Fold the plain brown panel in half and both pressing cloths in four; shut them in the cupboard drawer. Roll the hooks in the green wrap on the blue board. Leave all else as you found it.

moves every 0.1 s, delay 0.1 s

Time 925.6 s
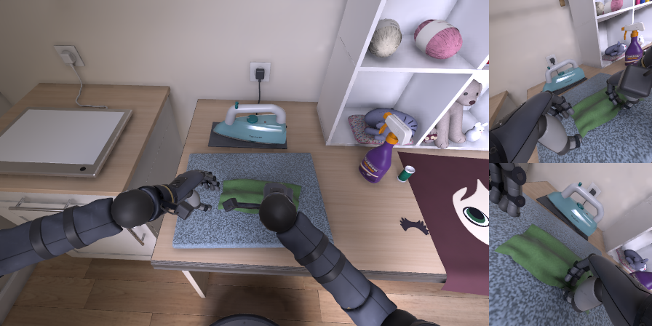C550 R517646330504600504514495599008t516539621i523562624m506561623r490540562l479539556e568626253 L476630330542590511474524407040t515481624i521426625m504426625r487425621l473423609e377587265 E500550

Rt500502500i500498500m500498500r500500497l500500498
Ri500498500m500498500r500501497l500500498
Rt500502500i500498500m500498500
Rt499499501i500499500m500499500l500501498
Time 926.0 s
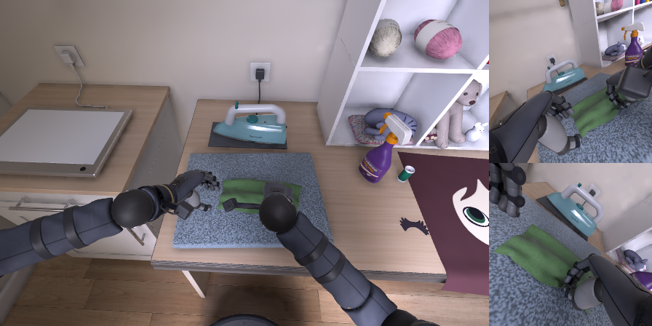C550 R517646330504600505514495599001t517543620i523559624m506558623r490540559l479540553e569626253 L476630330542590511474524407040t515481624i521426625m504426625r487425621l473423609e377587265 E500550

Rt499498502i500500501m500500501l500501499
R500499499t499495502i501502501m500502501r500500501l500500501
Rt499491502i501505501m500506501r500498503l500499503
R500499499t499488502i501506501m500507501r500500505l500499507
R500499499r500500505l500499506
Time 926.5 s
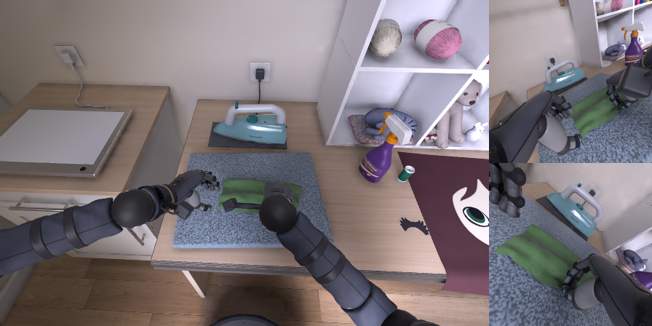C550 R517646330504600505514495599006t515538623i523560625m506559624r490540559l479540553e569626253 L476630330542590511474524407040t515481624i521426625m504426625r487425621l473423609e377587265 E500550

R500499498t500493501i500504500m500504501r500500503
R500499498t500495500i500504500m500504500r500500502
R500499499m500503500r500500502l501500501
R500499499t500497500i500503500m500503500
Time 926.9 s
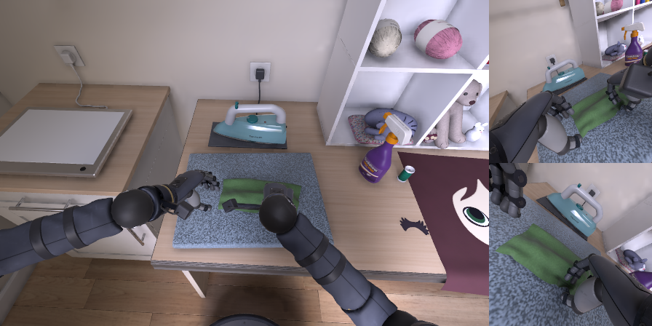C550 R517645329504600505514495599023t515528624i524566625m506566625r491540564l478539559e569626252 L476630330542590511474524407040t515481624i521426625m504426625r487425621l473423609e377587265 E500550

Rr500500502
R500499500
R500499500
hold
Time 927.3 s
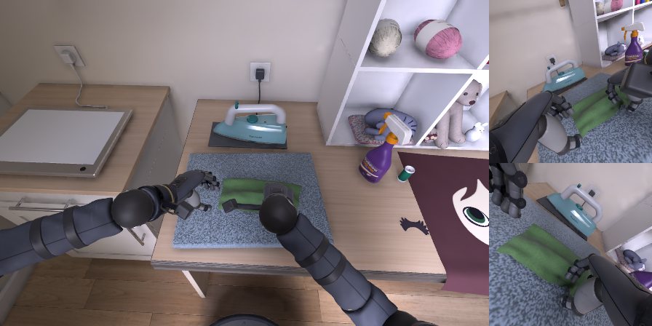C550 R517645329504600505514495599028t515525624i524569625m506569625r491540566l479539560e569626252 L476630330542590511474524407040t515481624i521426625m504426625r487425621l473423609e377587265 E500550

hold
hold
L503503497504500500500t500499500i500501500m500501500r500501500l500501500
L505506494509499501500
L506508493510499501500t501494500i500503500
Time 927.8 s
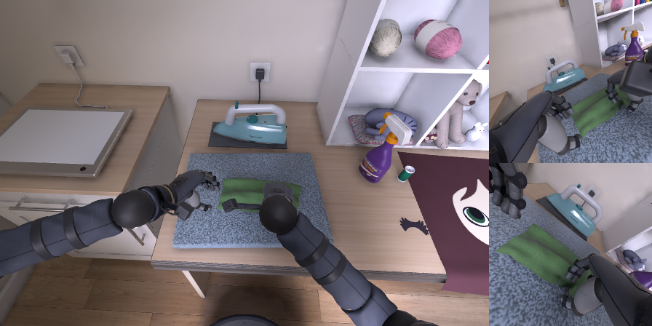C550 R517645329504600505514495599029t515525624i524569625m506569625r491540566l479539560e568626252 L476631329542590513474526407040t515481624i521426625m504426625r487425621l473423609e377588264 E500550

L506508493510499501500t500498500i500502500m500502500r500502500l500502500e505516487
L505508494510498501500t500496500i500502500e506516486
L505508493510498501500t500501500i500501500m500501500r500502500l500502500
L506508493510499500500m500501500
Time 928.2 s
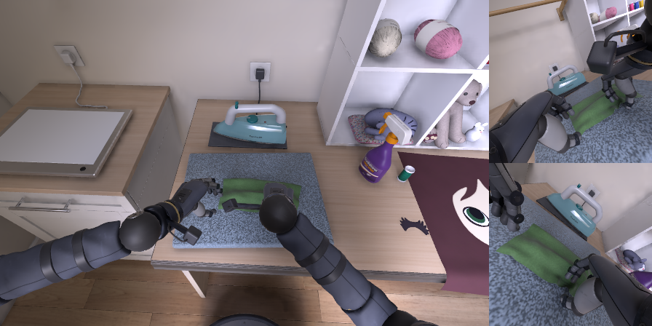C550 R517645329504600505514495599029t515525624i524569625m506569625r491540566l479539560e568626252 L479634327540587527475539411034t515477624i521429625m504428625r487427621l472425609e380596258 E500550

L506509493510499500500t500501500r500501500l500502500
L506509494510499501500t500499500i500501500m500502500l500501500
L505509494510498501500t500499500i501500500m500501500r500502500l500502500
L506508493510498501500t500495499i500503500m500501500l500501500
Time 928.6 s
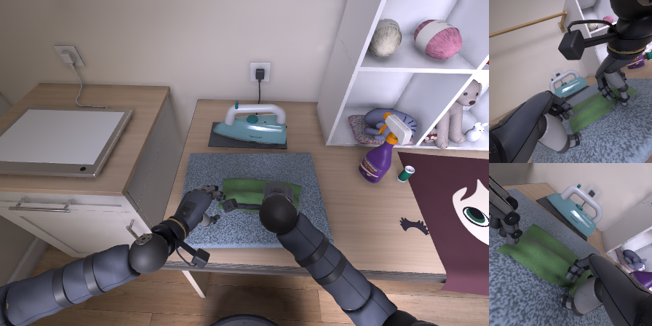C550 R517645329504600505514495599029t515525624i524569625m506569625r491540566l479539560e568626252 L481638325539583540476552418033t515477624i521429625m504429625r487429621l472427609e383603250 E500550

L505508494510499501500t500499500i500501500
L503505496t500495499i500503499m500502499
L501502499502500500500t500501500i500499500m500501500
Li500499500
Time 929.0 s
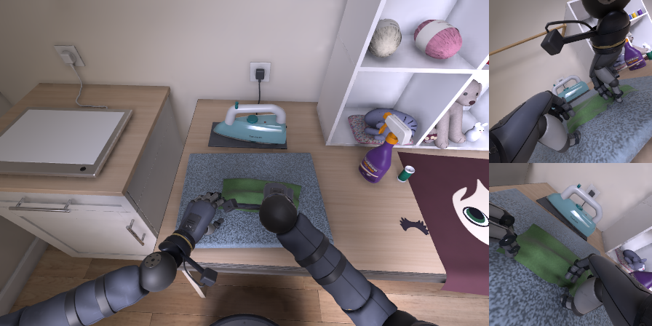C550 R517645329504600505514495599029t515525624i524569625m506569625r491540566l479539560e568626252 L483641323538577551477561424028t515474624i521432625m504430625r487430621l472428609e388609243 E500550

hold
R500499500500499500500t500496500i500504500m500504500
R500496501502495501500
R500492502504491502500t500496500i500504500m500504500
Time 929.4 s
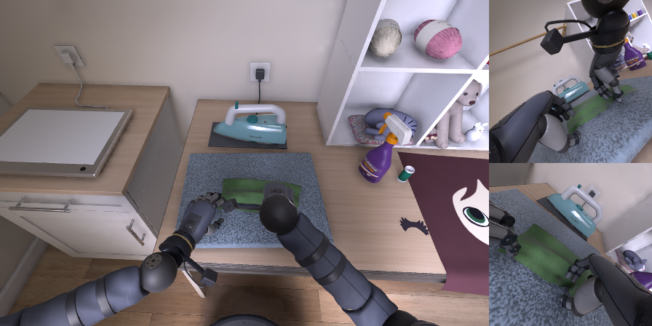C550 R517645329504600505513494599032t515523624i524571625m506571625r491540566l479539560e569626252 L483640323538577551477561425029t515475624i521431625m504431625r487430621l472428609e388609242 E500550

R501490502505489502500t500495500i500504500m500505500
R501491503505488502500i500504500e522495502
R501494502502487501500t500494500i500505500m500505500
R501497501500486500500
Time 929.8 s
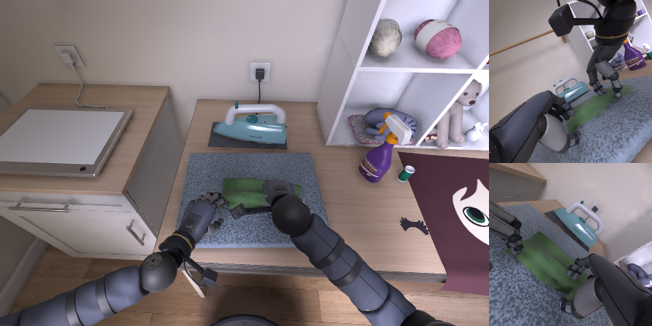C550 R517641330500599512497488599043t514518624i524576625m506576625r491540566l479539560e576625252 L483640323538577551477561425029t515475624i521431625m504431625r487430621l472428609e388609243 E500550

R501498501499485500500t501495500i500505500m500505500 L500500500
R501499501498485500500
R501499501498485500500t500495500i500505500m500505500
R500499501499485500500m500503500
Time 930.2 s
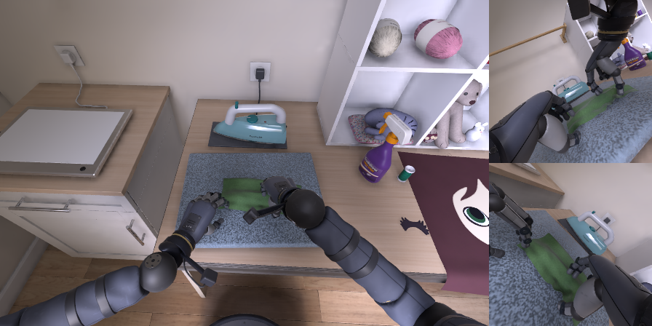C550 R517640331498599510475490596053t515513624i524581625m506582625r491540566l479539560e583622255 L483640323538577551477561425029t515475624i521431625m504431625r487430621l472428609e388609243 E500550

R500499500499485500500t500495500i500505500m500505500
R500499500498485500500i500503500m500503500
R501499501498485499500t500495500i500505500m500505500
R501499501499486500500t500497500i500503500m500503500
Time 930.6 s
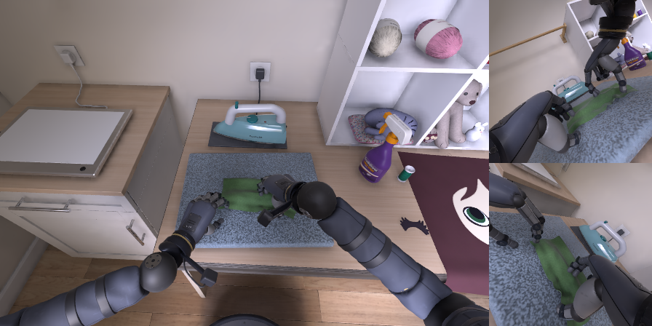C550 R517640331497600507454492588064t515507624i524586625m506586625r491540566l479539560e590617258 L483640323538577551477561425029t515475624i521431625m504431625r487430621l472428609e388609243 E500550

R501499501499486500500t500494500i500505500m500505500
R501499501499485500500t500497500i500502500m500503500
R500500500499485499500t500495500i500504500m500505500
R499501499500485499500m500503500
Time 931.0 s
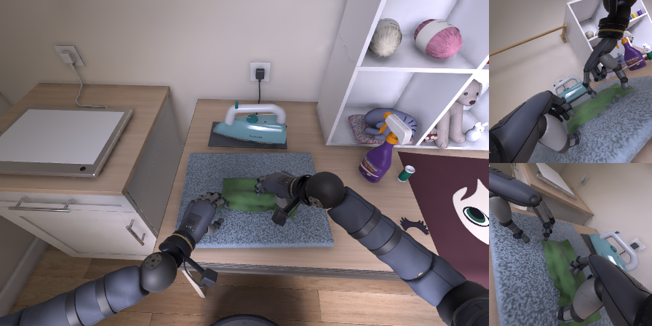C550 R517639331496600505436494576074t515502624i524591625m506591625r491540566l479539560e595613262 L483640323538577551477561425029t515475624i521431625m504431625r487430621l472428609e388609242 E500550

R499501498500485500500t500495500i500505500m500504500
R499502499500486500500t500497500
R499502499501486500500t500496500i500504500m500504500
R499501499501485499500i500503500
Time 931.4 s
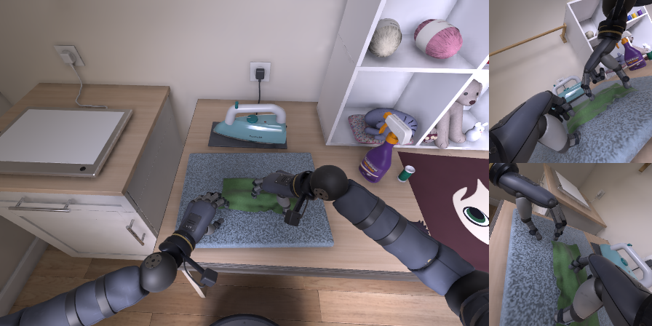C550 R516640330496600505419494558085t515497624i524597625m507596625r491540566l479539560e599608266 L483640323538577551477561425029t515475624i521431625m504431625r487430621l472428609e388609242 E500550

R499501498500485499500t500497500i500503500m500504500
R499501499500486499500t500497500i500503500m500503500
R500502499500486500500t500497500i500503500m500504500
R500502498500485500500t500497500i500503500
